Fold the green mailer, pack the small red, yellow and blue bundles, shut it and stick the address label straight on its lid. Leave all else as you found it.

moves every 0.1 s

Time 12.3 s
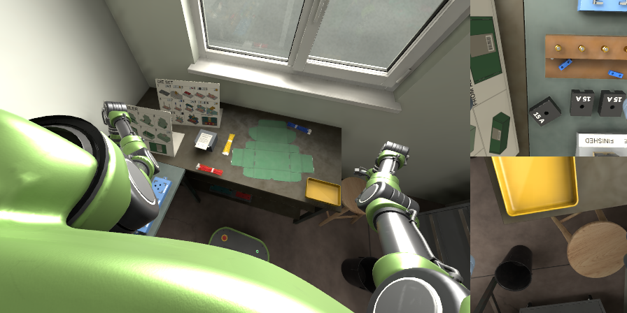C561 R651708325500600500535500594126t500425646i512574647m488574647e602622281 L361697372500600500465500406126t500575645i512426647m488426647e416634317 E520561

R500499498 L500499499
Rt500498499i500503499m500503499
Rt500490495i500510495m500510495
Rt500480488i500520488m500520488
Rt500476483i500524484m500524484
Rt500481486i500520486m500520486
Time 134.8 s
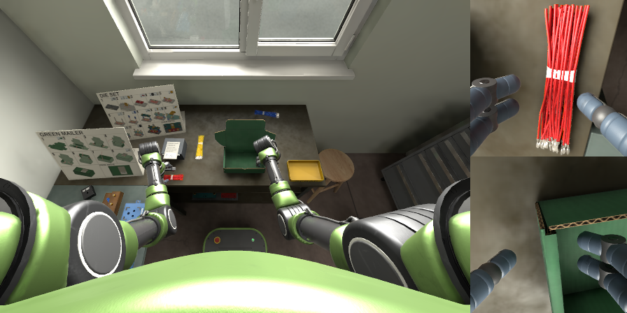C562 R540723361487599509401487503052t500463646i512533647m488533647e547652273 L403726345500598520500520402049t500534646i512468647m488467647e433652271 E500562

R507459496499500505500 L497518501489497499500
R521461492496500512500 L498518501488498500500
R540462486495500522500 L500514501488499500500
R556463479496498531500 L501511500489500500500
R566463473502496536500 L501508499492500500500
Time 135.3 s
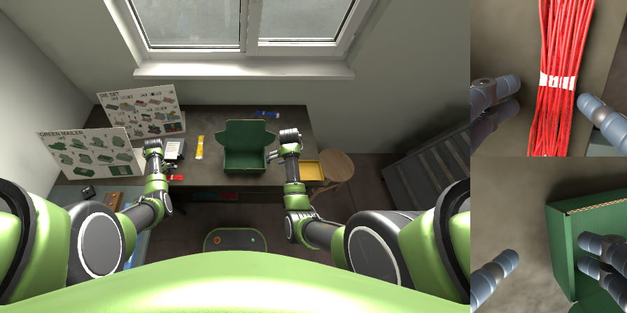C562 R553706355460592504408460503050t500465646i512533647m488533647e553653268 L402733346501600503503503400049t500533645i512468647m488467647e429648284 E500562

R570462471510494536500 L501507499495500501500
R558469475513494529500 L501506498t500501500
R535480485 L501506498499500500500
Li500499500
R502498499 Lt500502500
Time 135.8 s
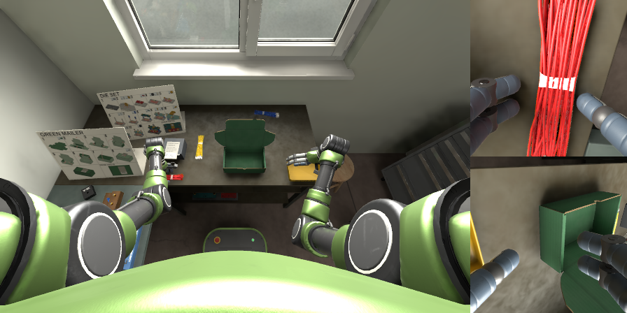C562 R570696349433574511425434491050t500465646i512533647m488533647e558654264 L401734347500600500503500400049t500533645i512468646m488467646e427646289 E500562

R500500500500500500500
Lt500502501
Li500498501
R499499499
Li500497501
R499499500 Lt500492501i500507501m500508501
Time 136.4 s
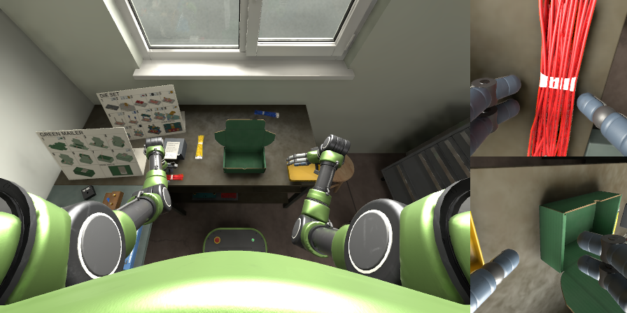C562 R570696349433574511425434491050t500465646i512533647m488533647e558654263 L401734347500600500503500400049t500534645i512468646m488468646e428646289 E500562

Lt500488500i500511500m500511500
Li500512500m500512500
Lt500487500i500512500m500512500
Lt500487499i500511500m500511500
Lt500493498i500503499m500503499
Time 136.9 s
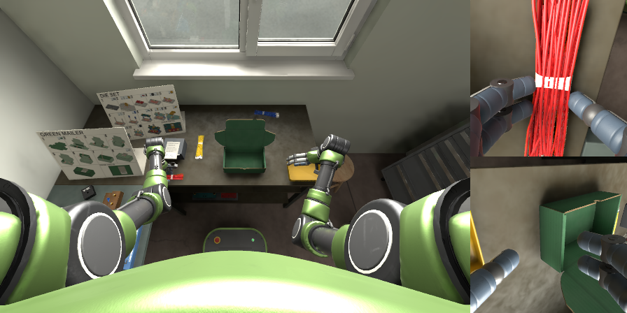C562 R570696349433574511425434491050t500465646i512533647m488533647e558654264 L402733346500600499503499400028t500525646i512481647m488480647e427646289 E500562

Lt500489496i500505498m500505498
Lt500485495i500507497m500508497
hold
hold
Lt500487496
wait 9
L500502499502500499500
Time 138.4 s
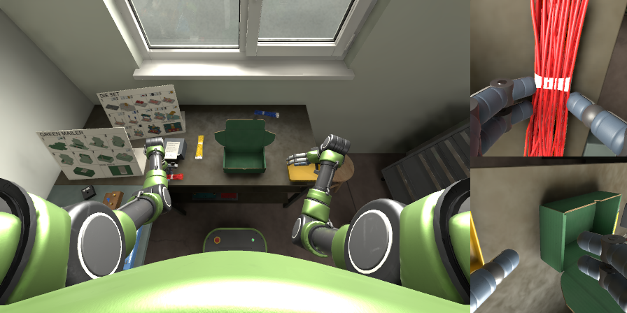C562 R570696349433574511425434491050t500465646i512533647m488533647e558654264 L402734346500600499503499400025t500524645i512482646m488480646e428646289 E500562

L500498499504500499500
L500492499509500500500
L500485499514500500500
L500480497516500500500i500509497m500510497
L504479497515503500500
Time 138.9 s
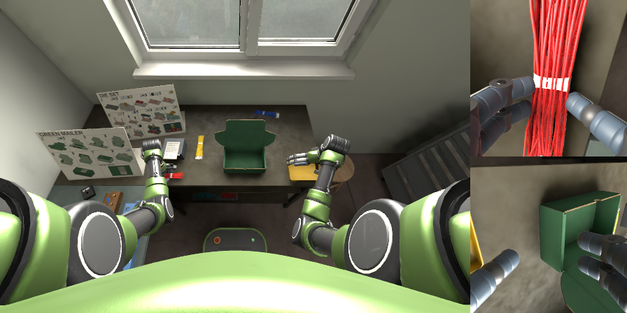C562 R570696348433574511425434491050t500465646i512533647m488533647e558654262 L402730346501599512503512401025t500523645i512481646m488480646e431650278 E500562

L522483498513519500500
L543488501511538501500
L561489504509553502500
L569487505507559503500
L571483507506560503500
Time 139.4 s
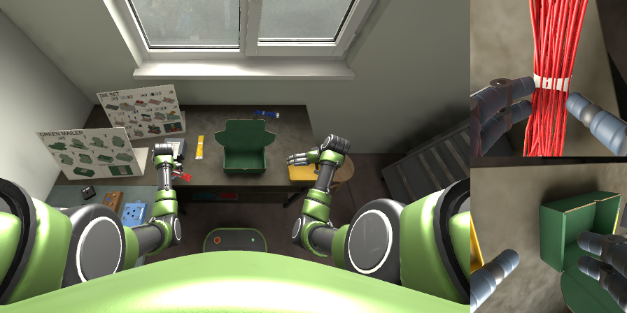C562 R570696349433574511425434491050t500465646i512533647m488533647e558654263 L417724347509596525460527412025t500523645i512481646m488480646e439654264 E500562

L571481508505561503500
L572480511503561503500
L573479513502561504500
L573480515502561504500
L573480517502562505500
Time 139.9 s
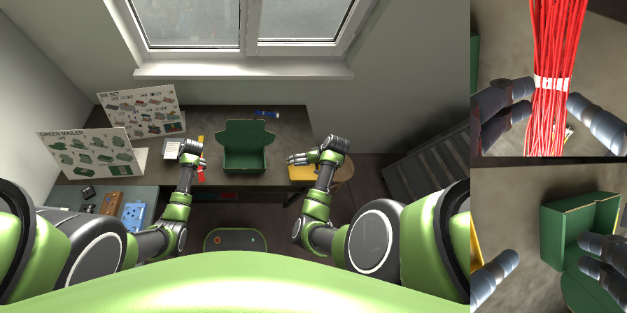C562 R570696349433574511425434491050t500465646i512533647m488533647e558654263 L452715352524596512404525489025t500523645i512481646m488480646e443655262 E500562

L572483517503562506500
L572485517503561506500
L570487517503558507500
L568489516504556507500
L566493515504554507500
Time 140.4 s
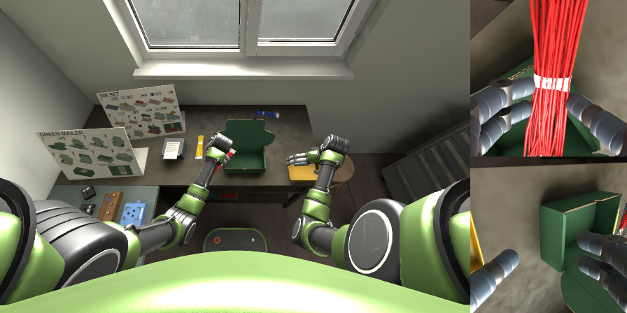C562 R570696349433574511425434491050t500465646i512533647m488533647e558654263 L483709360517599496430515570025t500523645i512481646m488480646e450653270 E500562

L566496514504553507500
L567499514505553508500
L565502512505551508500
L546502508504537505500
L523501504503519502500
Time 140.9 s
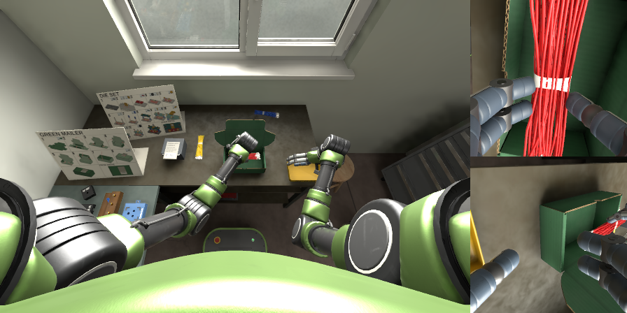C562 R570696348433574511425434491050t500465646i512533647m488533647e558654263 L510709365501600495496505600025t500523645i512481646m488480646e461648279 E500562

Lt500489497m500511496
L499500499
hold
hold
L499499499
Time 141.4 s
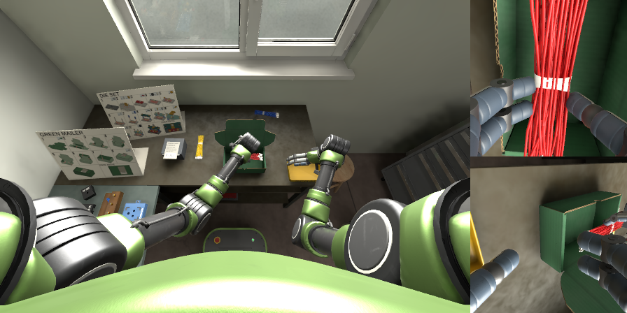C562 R570696348433574511425434491050t500465646i512533647m488533647e558654263 L512709366500600497502503600025t500523645i512481646m488480646e462648279 E500562

hold
L498499498
L497499498
hold
hold
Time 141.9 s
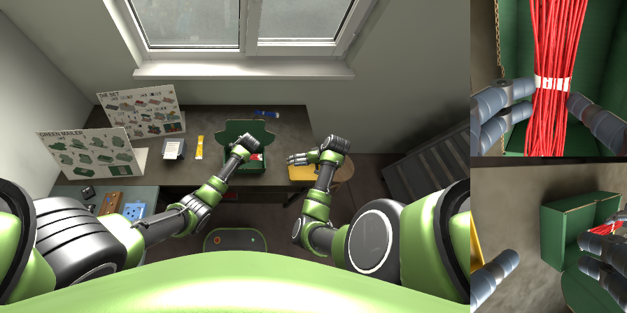C562 R570696348433574511425434491050t500465646i512533647m488533647e558654263 L511710365500600497501503600025t500523645i512481646m488480646e461649278 E500562

hold
L500514502
L500529504
L499542505
L499544505500500500500
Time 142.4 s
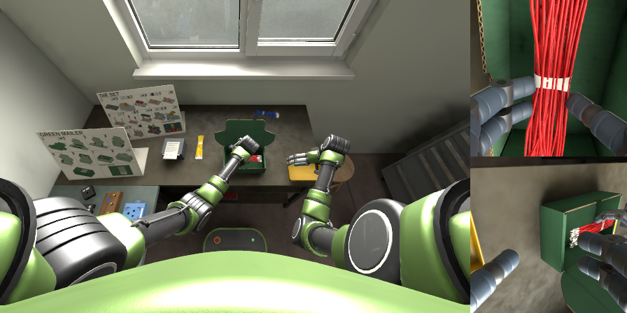C562 R570696349433574511425434491050t500465646i512533647m488533647e558654263 L511716366500600496501504600025t500523645i512481646m488480646e462648280 E500562

L499540505
L499534503
L500525502
L499517500
L500509499
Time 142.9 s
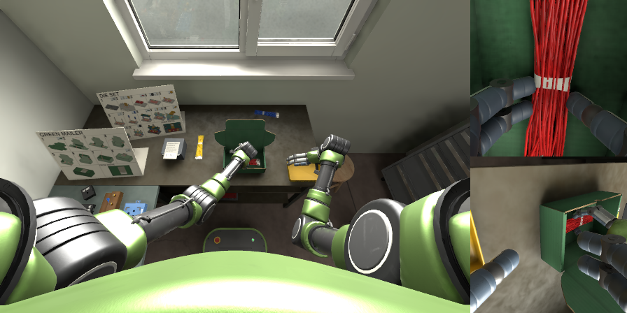C562 R570696348433574511425434491050t500465646i512533647m488533647e558654263 L511732368500600496501504600025t500523645i512481646m488480646e466645286 E500562

hold
L499502498
hold
hold
L499499499500500500500
hold
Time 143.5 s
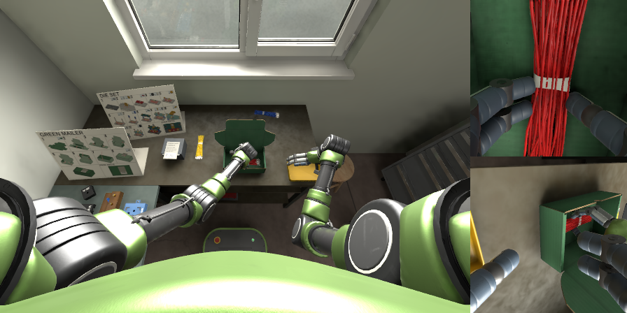C562 R570696349433574511425434491050t500465646i512533647m488533647e558654263 L511733369500600497501503600025t500523645i512481646m488480646e466645286 E500562

hold
hold
R506494525505487491500 Lt500494499i500506498m500506498
R513490551509475483500 Lt500499500i500501500m500501500
R517486571512465475500 L499496499t500501500i500499500m500499500
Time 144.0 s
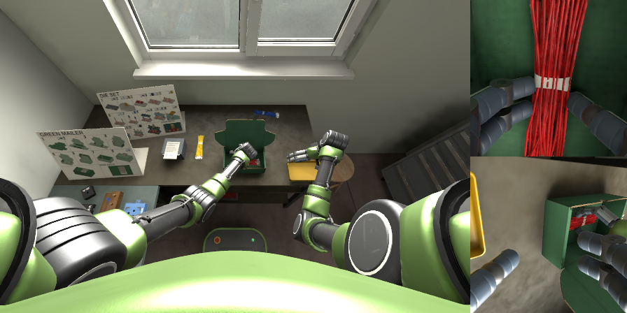C562 R572695356439579506422441479050t500465646i512533647m488533647e560653270 L511732369500600497501503600026t500524645i512481646m488480646e466645286 E500562

R518485576512463472500 L499492499499500500500t500502499i500497500m500497500
R518484577511462471500 L499483498t500503500i500496500m500496500
R518484576511461470500 L499474496t500506500i500492500m500493500
R517484574510462468500 L499460493t500508500i500489500m500490500
R516486568509464469500 L496449493500498500500
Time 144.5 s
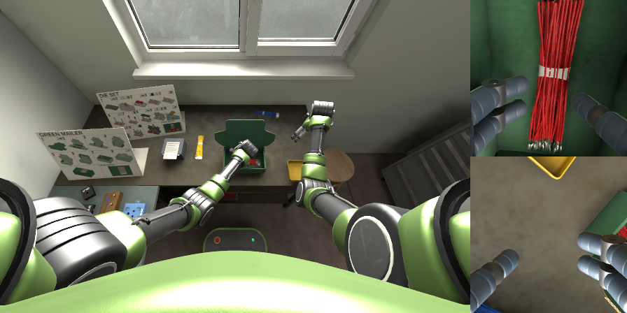C562 R581690388477597495432480429050t500465646i512533647m488533647e562643294 L511724367500600496501504600040t500530645i512473646m488473646e463647282 E500562

R511489550507474477500 L481446502500486500500t500504500i500494500
R506493528505485486500 L464450513499473500500
R502497511 L451454521499463501500
L446457524499460501500
L445459525499459501500
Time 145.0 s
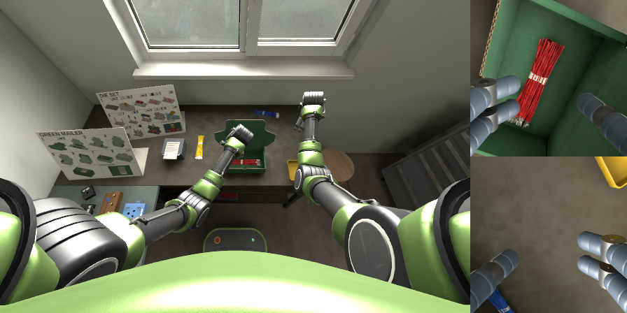C562 R585688402499600498449498414050t500465646i512533647m488533647e561638302 L497703372501600496465504594049t500533645i512468646m488467646e460647282 E500562

L445461526499459501500
R499499499500500500500 L446462527500459502500
L446463528500459502500
L445463532500459502500
L447464533500461502500
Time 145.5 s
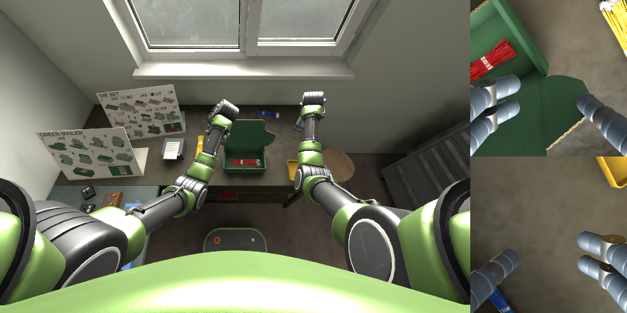C562 R585688402499600498449498414050t500465646i512533647m488533647e561638302 L474687385503600497417504556049t500533645i512468646m488467646e458641295 E500562

L462474524500473502500
L480486511500486501500
hold
hold
L500499499
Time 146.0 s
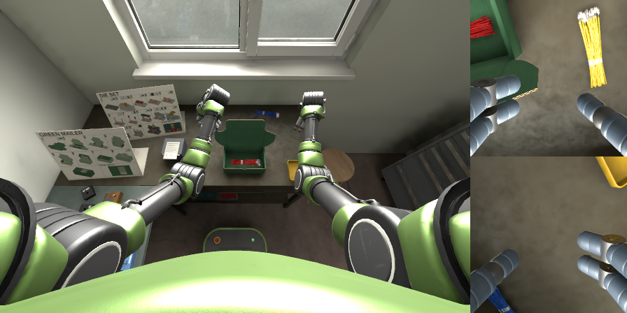C562 R585688401499600498449498414050t500465646i512533647m488533647e561638302 L465681391502600497406503535049t500534645i512468646m488467646e457637303 E500562

hold
hold
hold
R499498498 L500500499
L500500499
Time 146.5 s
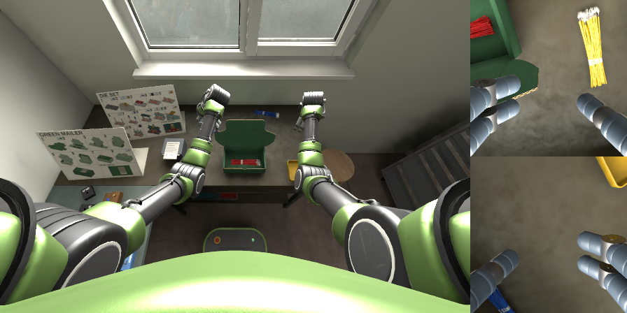C562 R585688402499600498449498414050t500465646i512533647m488533647e561638302 L465681391502600497406503535049t500534645i512468646m488467646e457636303 E500562

hold
hold
R499499499
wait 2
B502497504
B508488516
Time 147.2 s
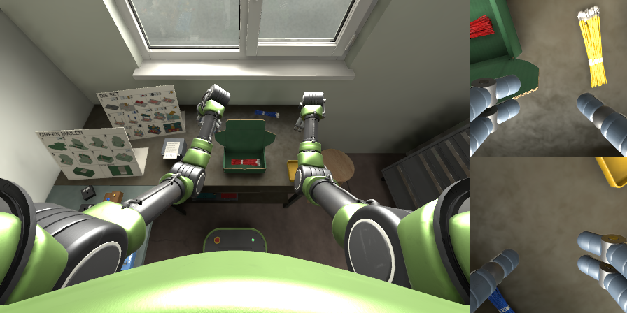C562 R585687401499600498449498414050t500465646i512533647m488533647e561638302 L465681391502600497406503535049t500534645i512468646m488467646e457636304 E500562

B516476533
B524466549
B530458559
B533454565
B532455565
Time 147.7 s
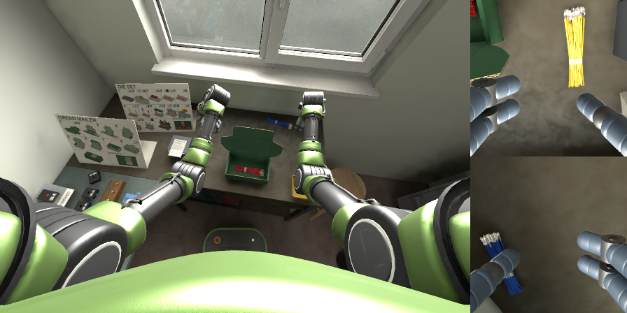C562 R585688402499600498449498414050t500465646i512533647m488533647e561638303 L465681392502600497406503535049t500534645i512468646m488467646e457636304 E500562

B529459559
B524467549
B517477535
B508489518
hold
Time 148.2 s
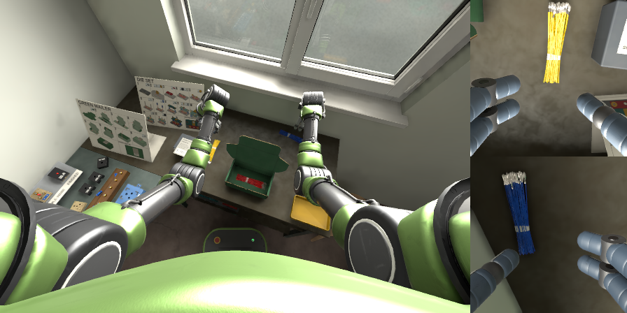C562 R584688400499600498449498414050t500465646i512533647m488533647e560638300 L464681390502600497406503535049t500534645i512468646m488467646e455637302 E500562

hold
hold
hold
hold
hold
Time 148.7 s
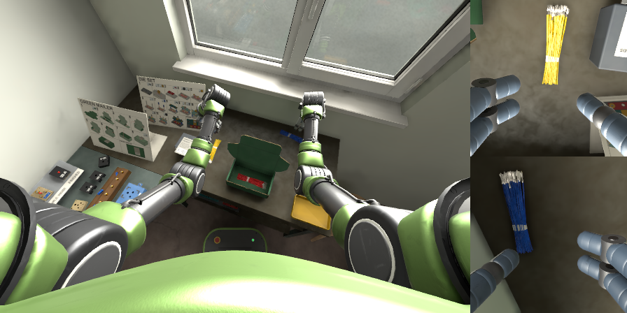C562 R585687402499600498449498414050t500465646i512533647m488533647e562638302 L465681391502600497406503535049t500534645i512468646m488467646e457636304 E500562

hold
hold
hold
hold
hold
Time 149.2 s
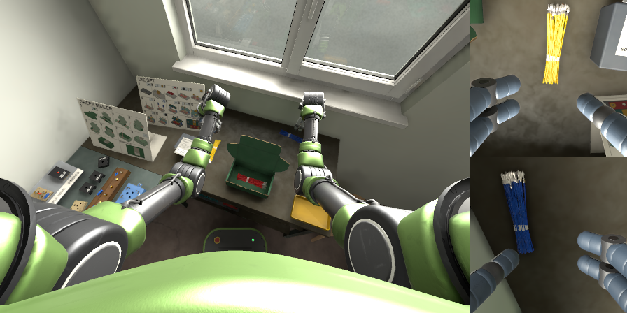C562 R585687401499600498449498414050t500465646i512533647m488533647e561638302 L465681391502600497406503535049t500534645i512468646m488467646e457636304 E500562

hold
R500500499 L500500499
R499503499e500503502 L499504499e500503502
R499510498e500510502 L499510498e500510502
R499518498e500518502 L499518498e500518502
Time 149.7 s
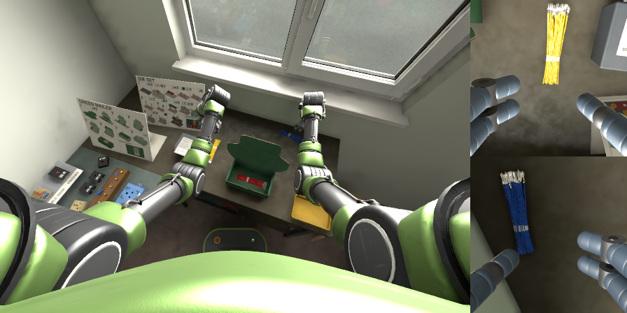C562 R585688401499600498449498414050t500465646i512533647m488533647e561639302 L465681391502600497406503535049t500534645i512468646m488467646e457637303 E500562

R499525499e500523502 L499525499e500523502
R500531499e500525502 L500531499e500525502
R500530500e500525502 L500530499e500525502
R500527499e500525502 L500528499e500525502
R499526499e500525502 L499526499e500525502
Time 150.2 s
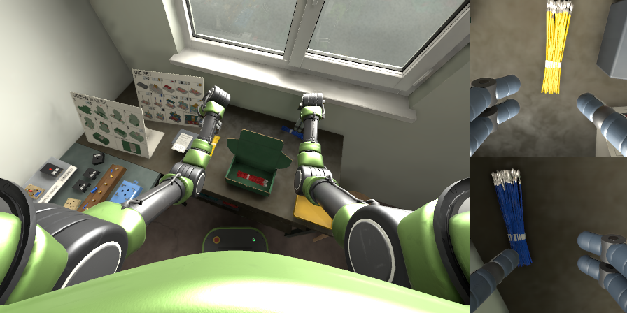C562 R585689401499600498449498414050t500465646i512533647m488533647e561638302 L465683391502600497406503535049t500534645i512468646m488467646e457637303 E500562

R499525498e500525502 L499526499e500525502
R499525498e500525502 L499525499e500525502
R499524499e500525502 L499524499e500525502
R499525499e500525502 L499525499e500525502
R500525499e500525502 L499526499e500525502
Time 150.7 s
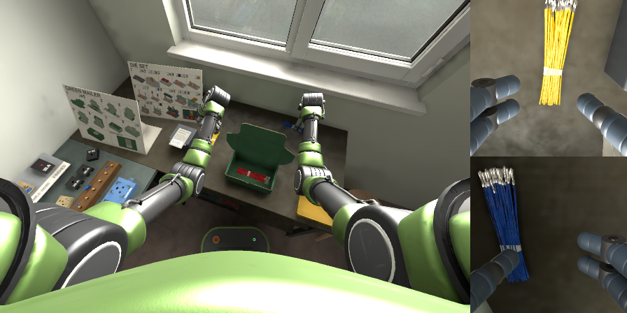C562 R585689401499600498449498414050t500465646i512533647m488533647e561638302 L465683391502600497406503535049t500534645i512468646m488467646e457637304 E500562

R500525499e500525502 L500525499e500525502
R500524499e500525502 L500524499e500525502
R499520499e500525502 L500520499e501525502
R499513499e500519502 L499514499e500519502
R499506499
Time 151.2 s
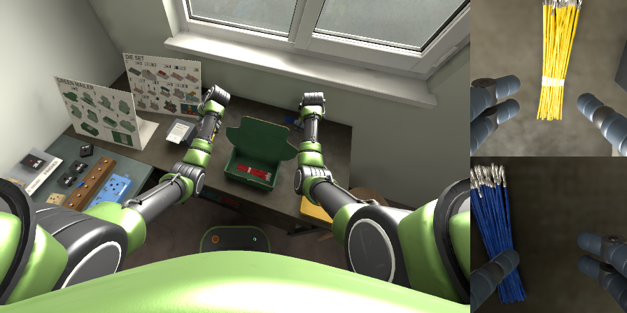C562 R585688401499600498449498414050t500465646i512533647m488533647e561638302 L465681391502600497406503535049t500534645i512468646m488467646e457636304 E500562

hold
hold
R508499523 L498511497501500500500
R517499546 L498521496502500500500
R518498548 L497522496
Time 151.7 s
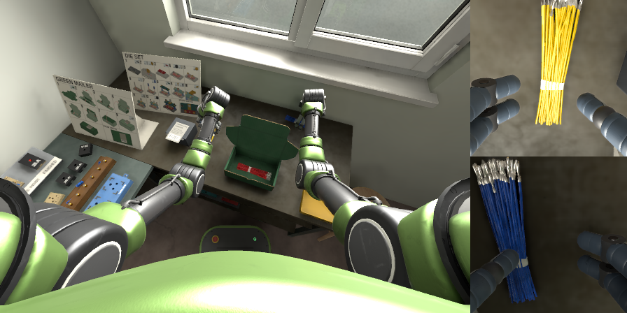C562 R586687406499600498449498414050t500465646i512533647m488533647e563633309 L465683391502600498406503535049t500534645i512468646m488467646e457637303 E500562

R511499528 L498513498
hold
hold
R499497499
hold
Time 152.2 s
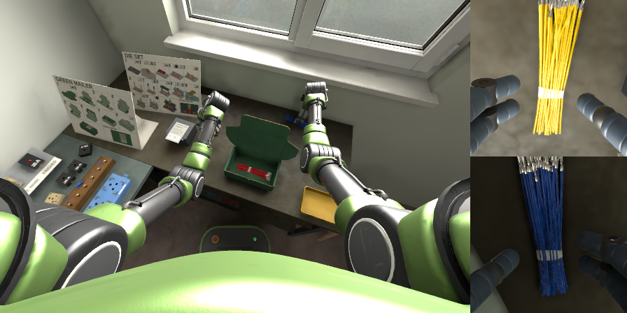C562 R590687415499600498449498414050t500465646i512533647m488533647e565626316 L464687390502600499406502535049t500534645i512468646m488467646e456638301 E500562

hold
L500507499
L500513498
L500517496
L500517496
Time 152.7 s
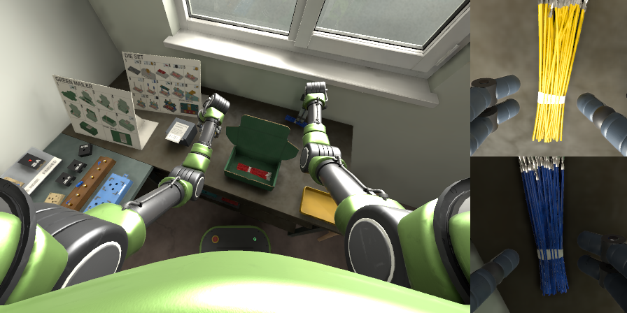C562 R590687415499600498449498414050t500465646i512533647m488533647e565626316 L464691390502600499406502535049t500534645i512468646m488467646e456638301 E500562

L499516497
L499514498
L499513499
L499511499
L500507499
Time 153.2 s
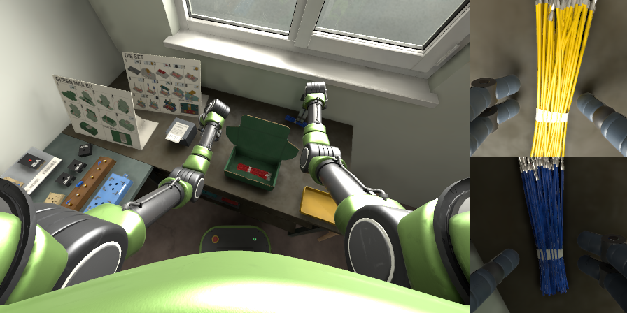C562 R590687415499600498449498414050t500465646i512533647m488533647e565626316 L464697389502600499406502535049t500534645i512468646m488467646e456639300 E500562

L500503499
L500502499
L499502499500500500500
Lt500501501
hold
Lt500493500i500508500m500508500
